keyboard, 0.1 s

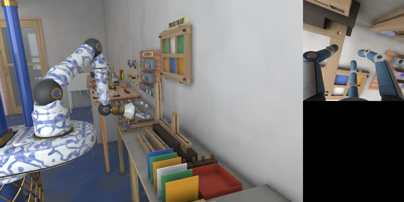R -40 339 1186, 90 22 38, -33 -22 92, 46, tips 0 -51 146, 18 11 147, -18 10 146. Base. Camera 1263, -1 22 97, 100 4 0

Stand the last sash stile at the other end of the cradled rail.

> a8 f4 w5 q1 j4
